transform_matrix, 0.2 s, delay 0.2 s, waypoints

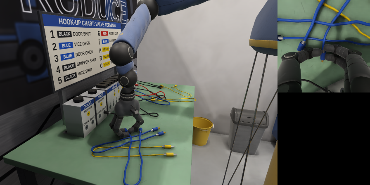R 705 -72 853, 4 -6 -100, 91 42 1, 5, tips 0 -17 158, 15 8 160, -15 13 159. Base. Camera 673 596 1287, -3 -94 -33, -100 3 0
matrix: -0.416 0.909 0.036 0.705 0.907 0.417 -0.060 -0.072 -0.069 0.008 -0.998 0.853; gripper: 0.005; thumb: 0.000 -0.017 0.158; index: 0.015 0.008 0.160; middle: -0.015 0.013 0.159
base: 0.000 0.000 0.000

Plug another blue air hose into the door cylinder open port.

matrix: -0.417 0.908 0.036 0.705 0.906 0.418 -0.061 -0.072 -0.071 0.007 -0.997 0.883; gripper: 0.000; thumb: 0.000 0.000 0.148; index: 0.015 -0.006 0.152; middle: -0.015 -0.001 0.152
base: 0.000 0.000 0.001
